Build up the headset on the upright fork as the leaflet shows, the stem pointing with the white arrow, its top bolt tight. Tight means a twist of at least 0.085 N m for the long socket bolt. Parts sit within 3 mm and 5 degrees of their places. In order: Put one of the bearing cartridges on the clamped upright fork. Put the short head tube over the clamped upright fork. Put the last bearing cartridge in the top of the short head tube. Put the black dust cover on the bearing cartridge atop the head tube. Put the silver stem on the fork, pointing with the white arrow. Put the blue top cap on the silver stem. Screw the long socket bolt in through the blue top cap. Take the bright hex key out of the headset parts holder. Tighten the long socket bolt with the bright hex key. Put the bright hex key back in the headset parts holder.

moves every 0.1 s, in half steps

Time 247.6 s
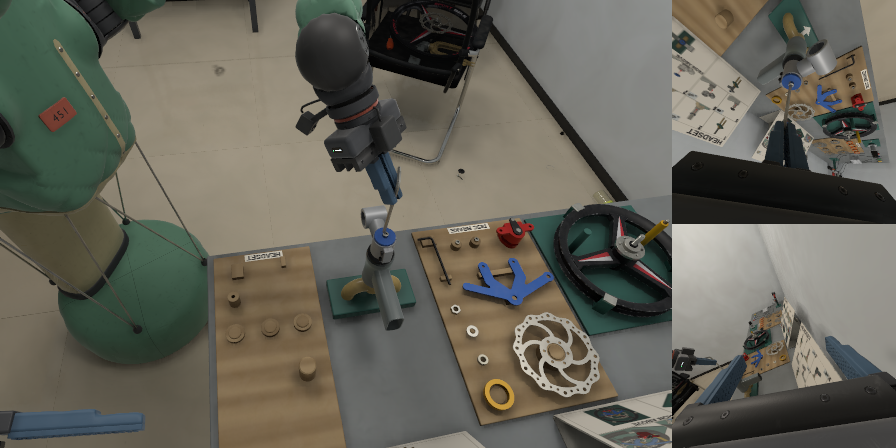C553 R472580254597523511507516402110e425522366 L527617351544582464562501578004e487561496

hold
hold
L496492502
L496488502499498498500
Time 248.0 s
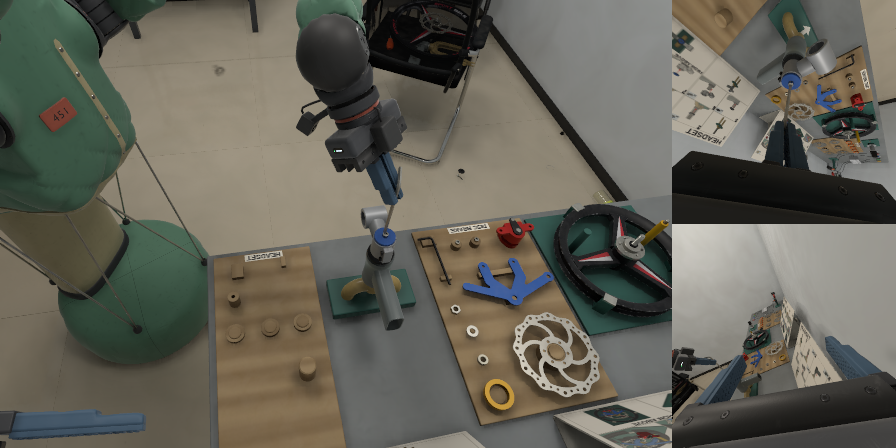C553 R472581254597523510507516401110e425523366 L528616351545582464562501579004e487561496

L495486503496496500500
L491488504492492502500e502504499
L487492504485486505500e502504504
L481498503478480506500
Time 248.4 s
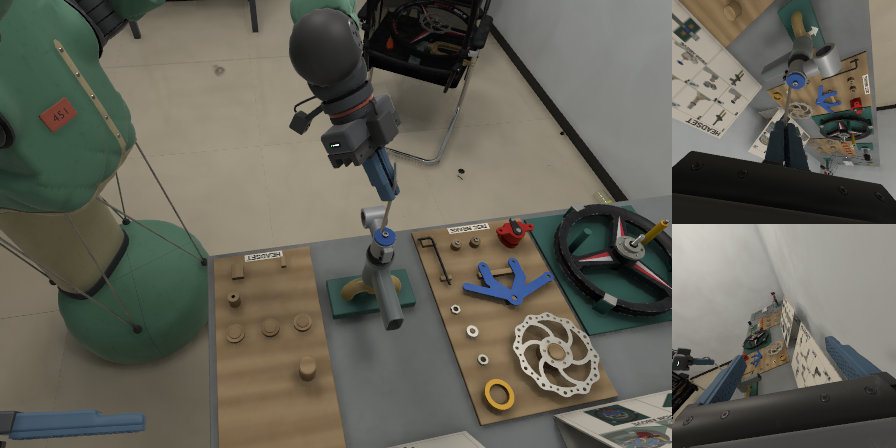C553 R472581254597523510507516401110e425523366 L526615351546580461555508583004e486559497

L475508503470472508500
L470518506464466509500
L465528506458460509500
L462534505454458511500
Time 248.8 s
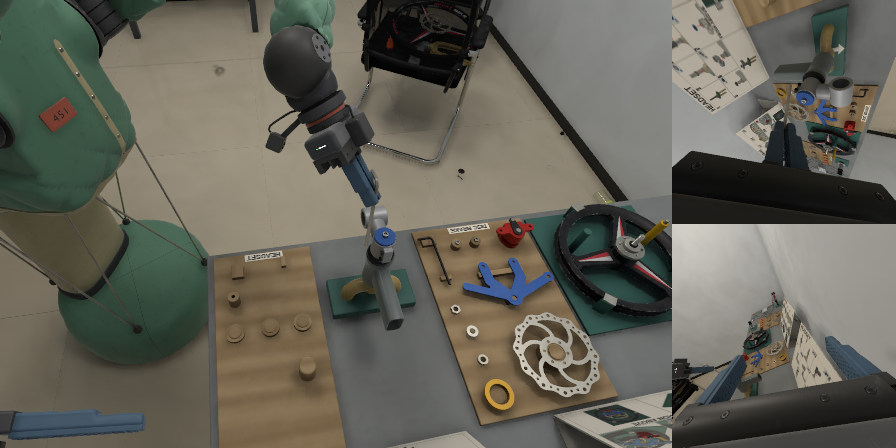C553 R472581254597523510507516401110e425523366 L520619351551573455535531589004e487561501

L463538507454458511500
L464538509452456512500
L463536507452456512500
L463536507452454512500
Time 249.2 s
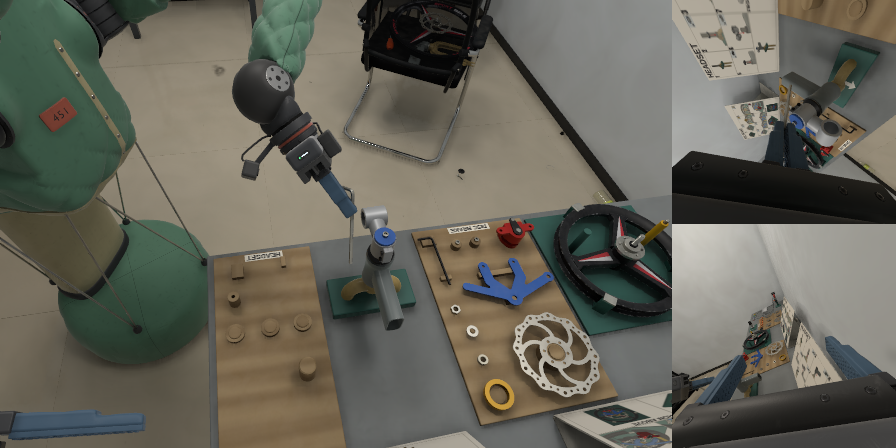C553 R472581254597523510507516401110e425523366 L512628352562560449500565576004e491570503

L464536509454454511500
L464538509453456509500
L462538510452456510500
L463538511452456512500
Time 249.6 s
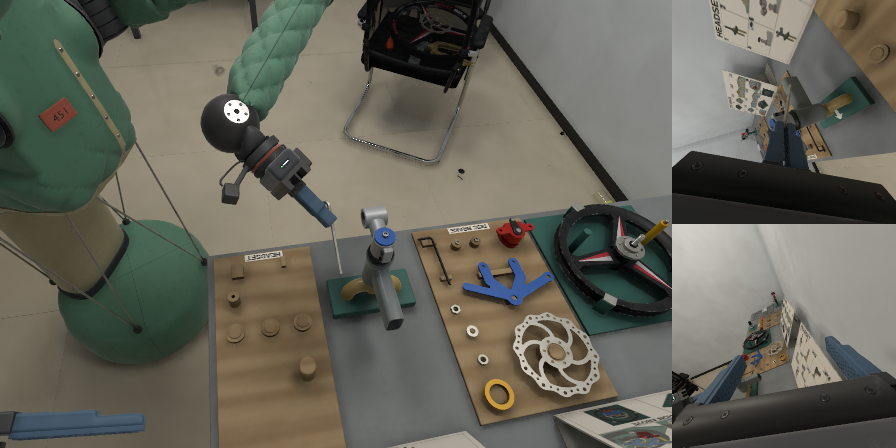C553 R472581254597523510507516401110e425523366 L505637354574549453473585546004e497585499

L464536513454456511500e521578461
L464538513454454511500e518580451
L461538512452454510500e517588447
L463538511454456511500e511582446
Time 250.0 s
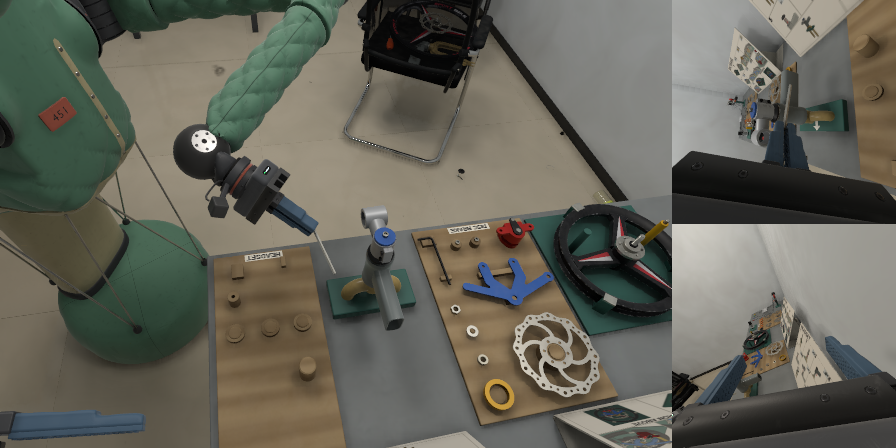C553 R472581254597523510507516401110e426522366 L497645356584541464457590504004e501601491

L461542512454456511500e501542439
L462540514454454511500e493494435
L462538514454454511500e487470433
L461540515454456511500e484470432
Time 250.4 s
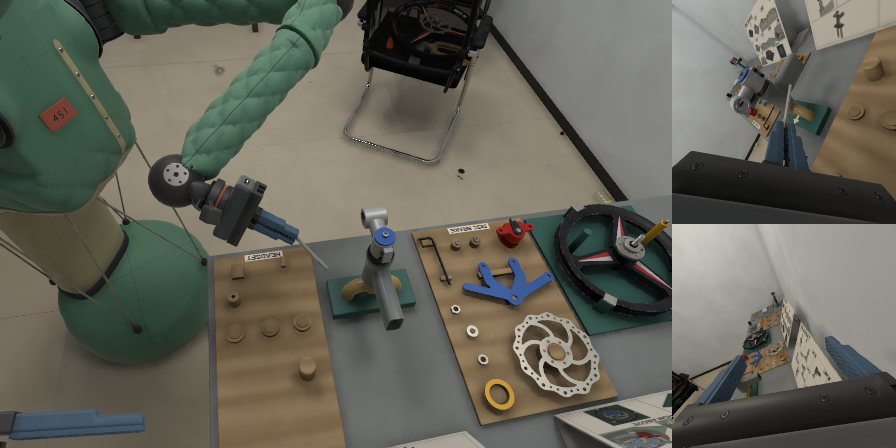C553 R472581254597523510507516401110e425523366 L490654358590539479456580460004e500602478

L461540515454456511500e483472433
L461542515455456513500e484482436
L461542515455456513500e483486437
L460542513452456512500e482486440
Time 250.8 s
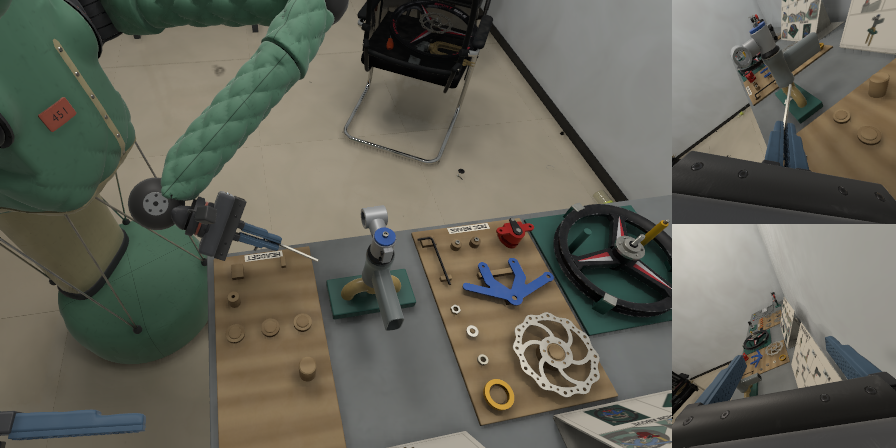C553 R472581254597523510507516401110e426522366 L481664361591542494469557424004e496596464

L460542513452454512500e482490444
L460542513453454514500e479486448
L458544514455456513500e477484449
L459544511456458510500e480482454
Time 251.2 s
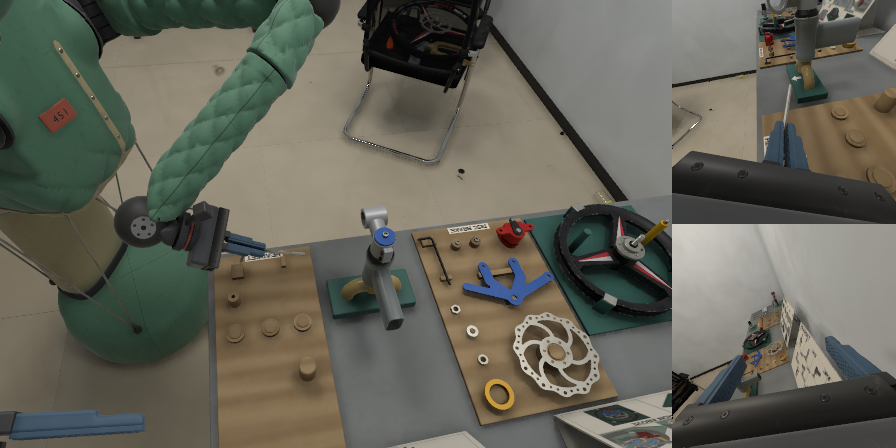C553 R472581254597523510507516401110e425523367 L473674363586550508494526404004e491592452

L462542510461462510500e480482459
L469542509465468510500e481486465
L475540508473474509500e484488472
L483534506480482505500e485490474
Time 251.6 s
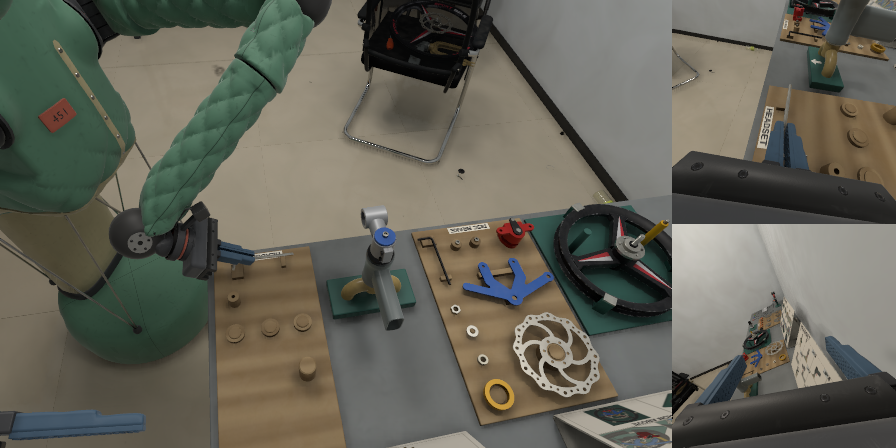C553 R472581254597523510507516401110e426523367 L467683365581557514515503401004e487587445

L488528503488490503500e489496478
L492524502495496503500e491498482
L497516504498498501500e493504486
L499510503
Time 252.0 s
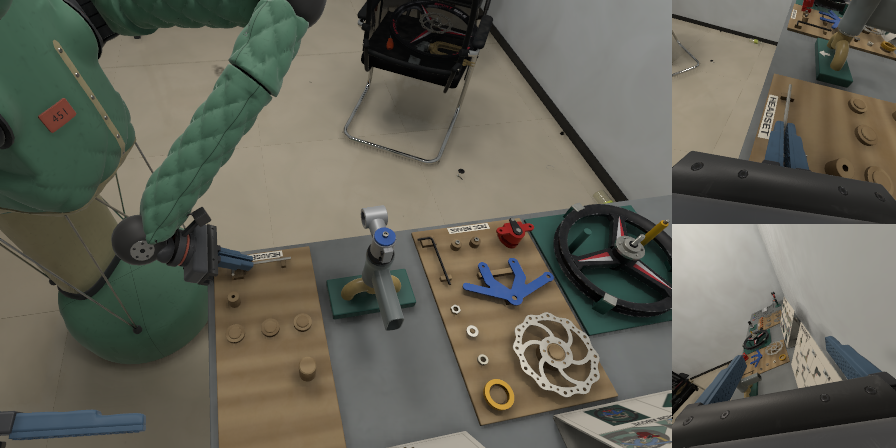C553 R472581254597523510507516401110e426523367 L466688365580559515518500402004e485586441

hold
L498500501
hold
hold
L499498503
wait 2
L499498503500500500526
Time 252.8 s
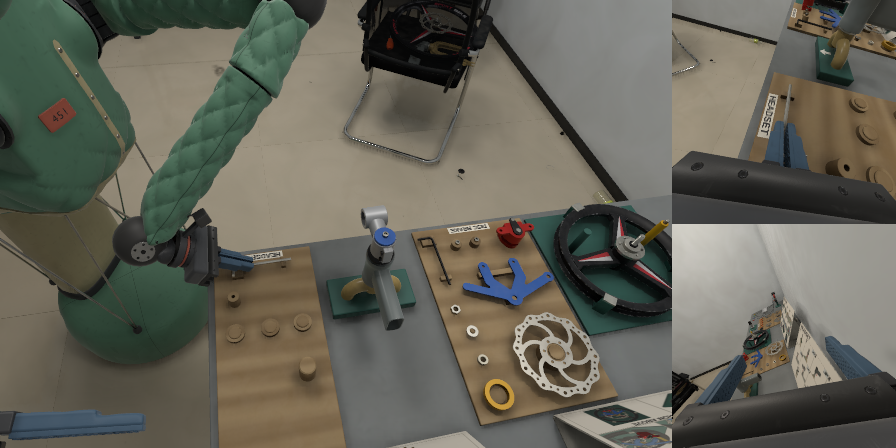C553 R472581254597523510507516401110e425523367 L466689365580559514518500402004e485586440

hold
hold
hold
L496494502
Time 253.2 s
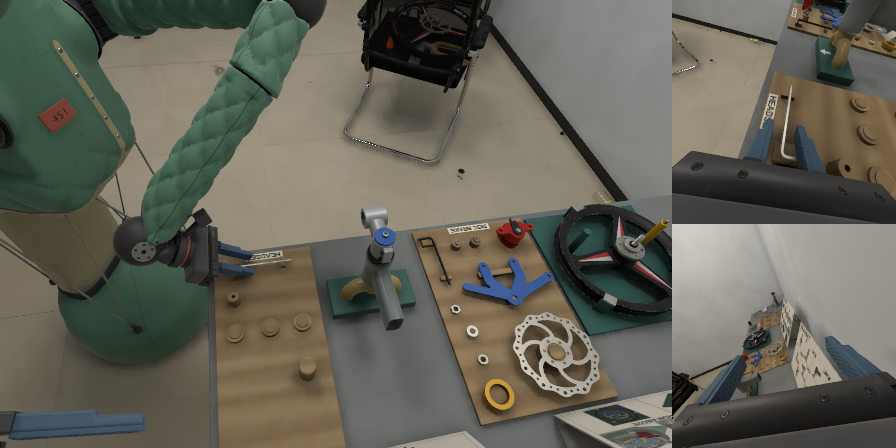C553 R472581254597523510507516401110e426523367 L466689365580559514518500402030e485586440

L496490502
L498484501
L499474503
L493460504
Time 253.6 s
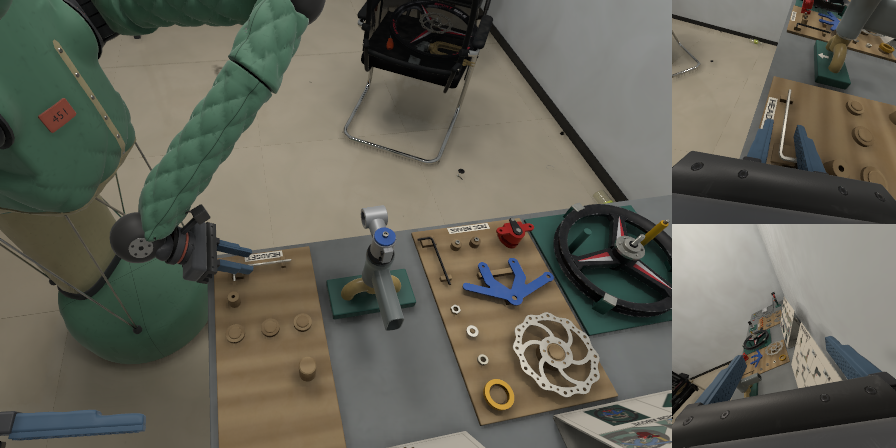C553 R472581254597523510507516401110e425523367 L466685365580559514518500402030e485584441

L484448503
L475436503500500500512e478444500
L465426506e459414493
L454422507500500500518e462424496
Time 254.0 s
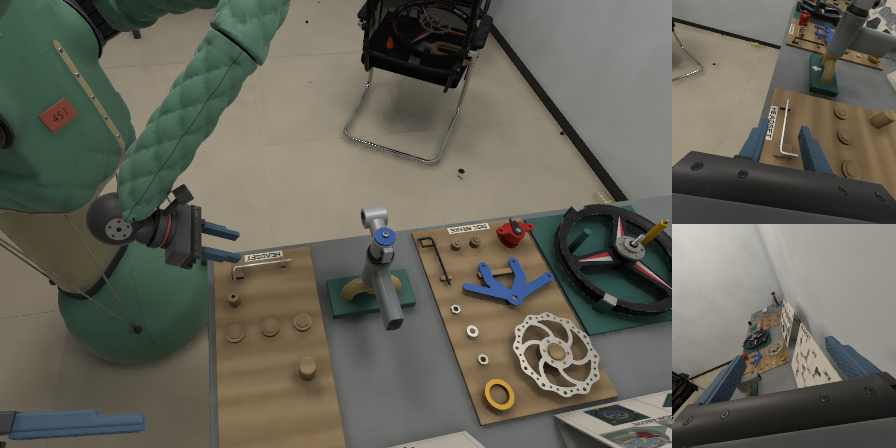C553 R472581254597523510507516401110e425523367 L461674365580559514518500402042e480572442

L450424507e454422493
L453432508500498500506e452422492
L459444507e464446495
L470460506
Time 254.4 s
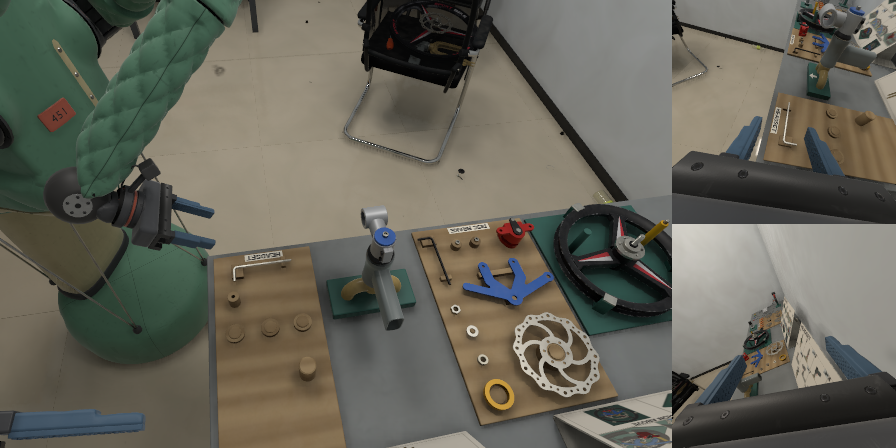C553 R472581254597523510507516402110e426523367 L451659366580559515518500402060e470556441

L482474504
L490484503
hold
hold
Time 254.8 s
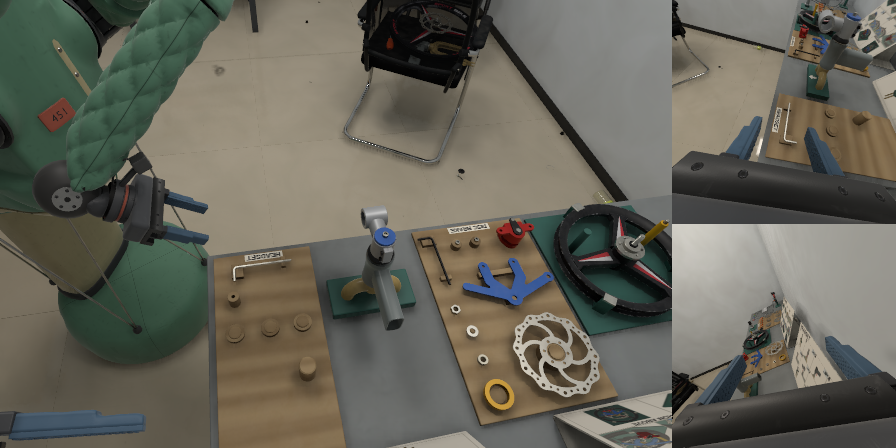C553 R472581254597523510507516401110e426523367 L449656367579559515518500402060e469554441

hold
hold
hold
hold
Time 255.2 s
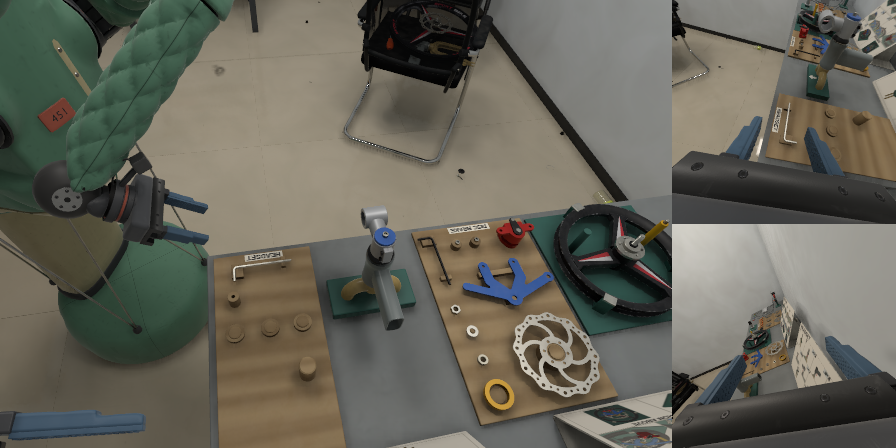C553 R472581254597523510507516401110e426523367 L449656367580559515519500402060e469554441

hold
hold
hold
hold
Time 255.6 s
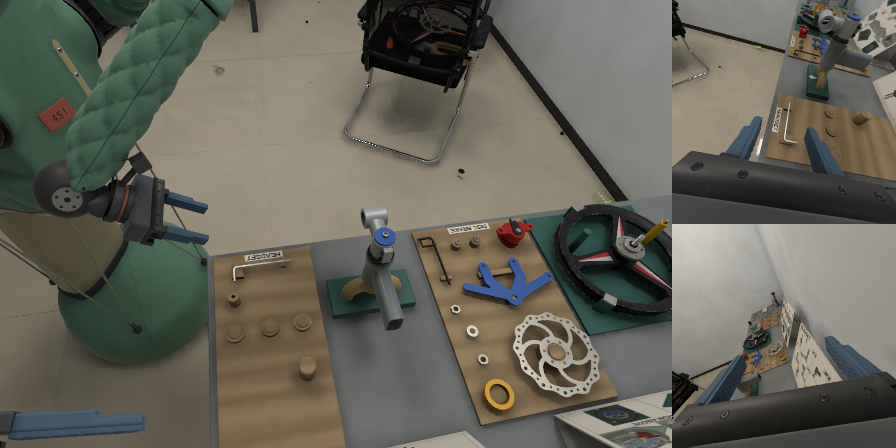C553 R472581254597523510507516401110e426523367 L449656367580559515519500402060e469554441

done
